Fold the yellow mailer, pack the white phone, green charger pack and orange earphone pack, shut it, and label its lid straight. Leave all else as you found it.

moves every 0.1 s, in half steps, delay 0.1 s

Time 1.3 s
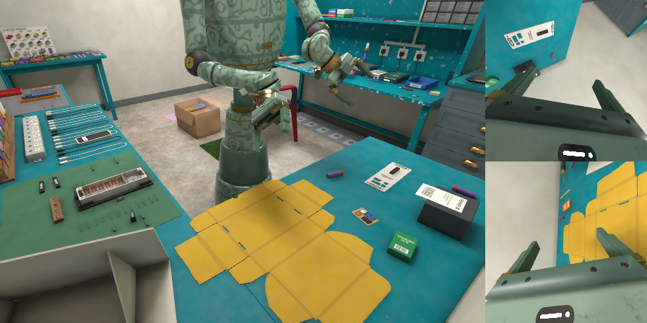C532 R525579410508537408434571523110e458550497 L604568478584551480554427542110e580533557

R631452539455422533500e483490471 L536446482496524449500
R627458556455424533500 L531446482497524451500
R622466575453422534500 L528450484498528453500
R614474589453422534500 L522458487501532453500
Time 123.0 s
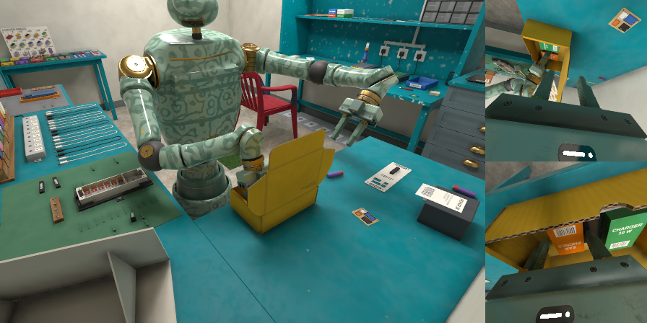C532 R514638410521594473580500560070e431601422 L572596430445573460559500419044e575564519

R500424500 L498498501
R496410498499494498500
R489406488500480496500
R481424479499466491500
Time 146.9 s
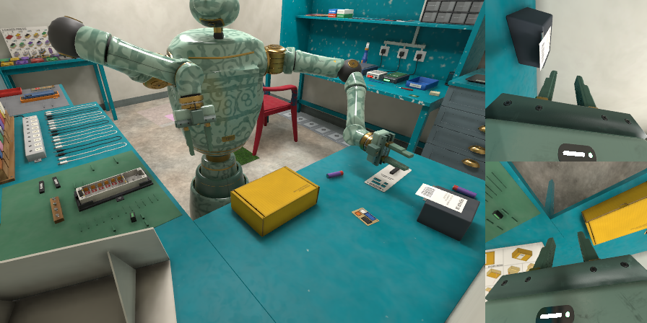C532 R467598421514594469591500541044e392521431 L626610424543500410500400500035e607565530

L502504499
L507530492500494500500
L513556483500486500500
L519564477500484500500
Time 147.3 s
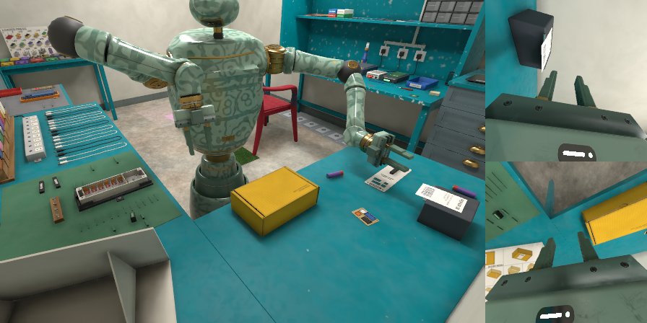C532 R467598421514594469591500541044e392521431 L627615423546500411500400500035e605570525

L520558475500486500500
L521536472500490500500
L522516466e480514458
L521508465e481506460
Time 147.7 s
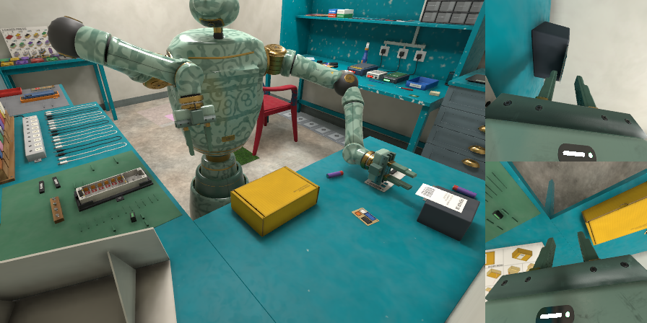C532 R468598421514594469591500541044e392521431 L631625416553499415500400500035e600577515

L520504467
L512500481
hold
hold
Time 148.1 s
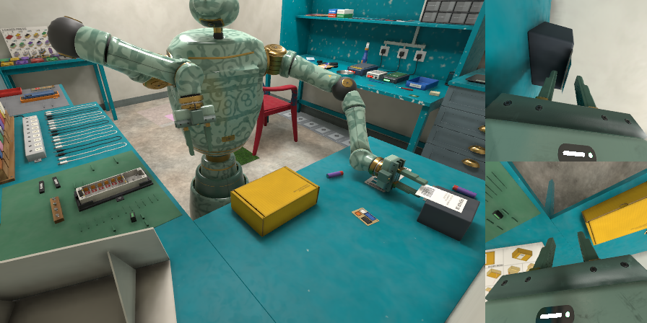C532 R468598421514594469591500541044e392521431 L635626411553500416500400500035e598578511

hold
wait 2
L501500502
hold
hold
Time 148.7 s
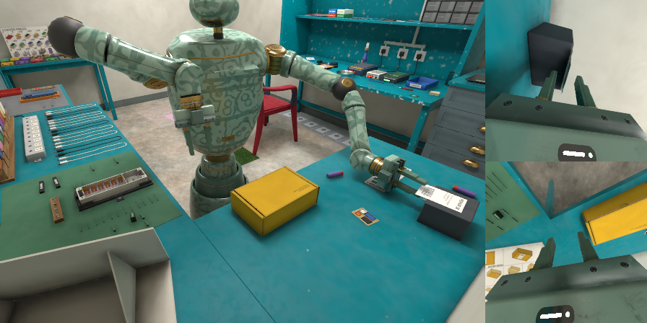C532 R468598421514594469591500541044e392521431 L635626411554500416500400500035e598578511

hold
L498498501500500500465
hold
hold
hold
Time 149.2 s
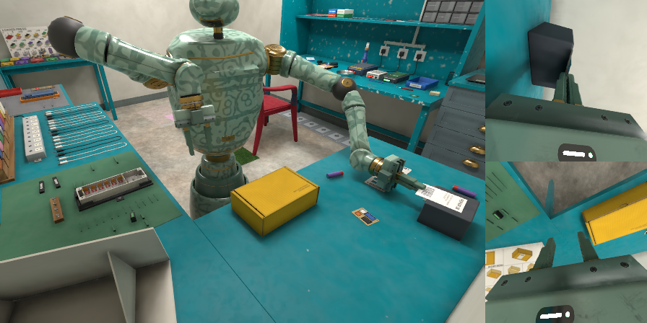C532 R467598421514594469591500541044e392521431 L635626411554500416500400500000e598578511

hold
hold
L501492502
L499478503
L498456501
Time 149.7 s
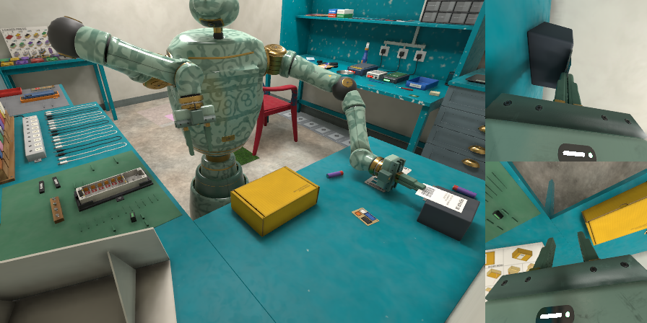C532 R468598421514594469591500541044e392521431 L635625411553500416500400500000e599576512

L494436501
L472432504500502500500e520456523
L437442507500506500500e516462520
L406458509500510500500e511476519
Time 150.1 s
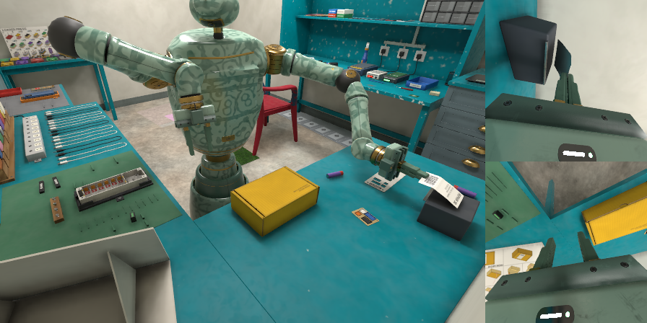C532 R468598421514594469591500541044e392521431 L630612411553500415500400500000e603568517

L388470510499510498500e506490510
L381478511499510498500e502498503
L381480511500512500500e498502497
L381478511498512501500e495502487
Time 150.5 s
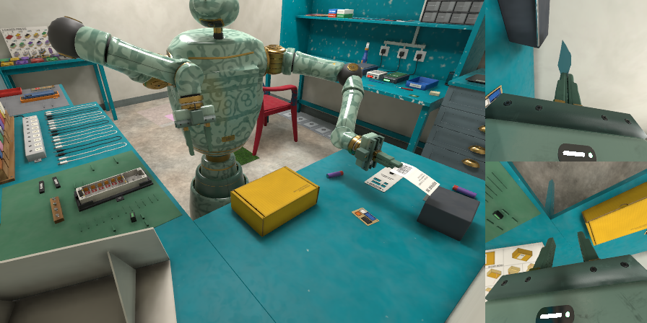C532 R468598421514594469591500541044e392521431 L606606413546500411500400500000e604566518

L379478510497512499500
L379478510499510498500
L380478512500510500500
L380480512500512500500e481514463
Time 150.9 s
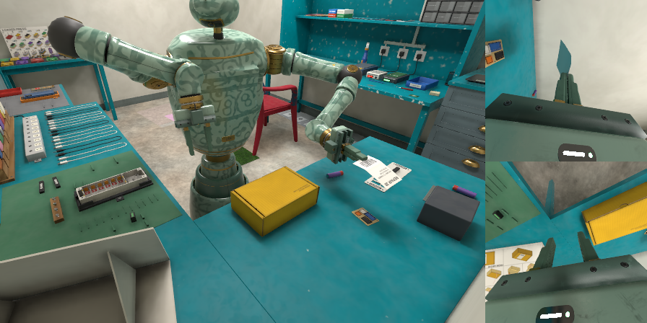C532 R468598421514594469591500541044e392521431 L580601416539500408500400500000e601569514

L381480511500512500500e473516453
L379480510499510498500e468524449
L380480512497510499500e460532447
L382480513498510501500e456532447
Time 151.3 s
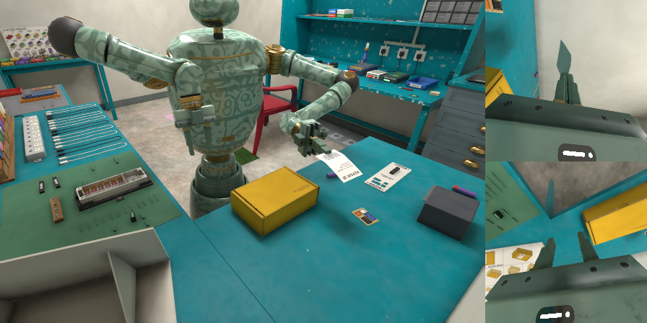C532 R467598421514594469591500541044e392521431 L553597418531500405499400500000e594574503

L382478513500510500500e448534447
L380478512500512500500e440536445
L381480511500512500500e434538446
L411484510500508500500e445528460
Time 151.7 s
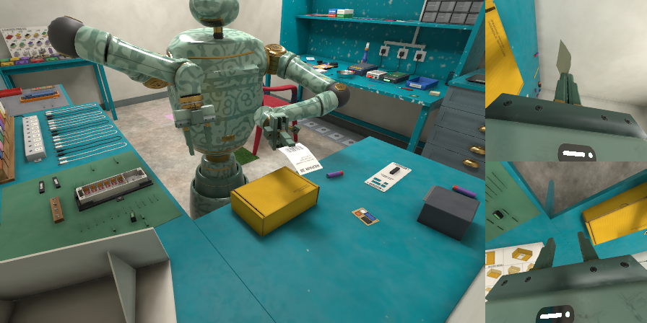C532 R467598421514594469591500541044e392521431 L527593421524500403500400500000e581582490

L459490505
hold
L501500502
hold
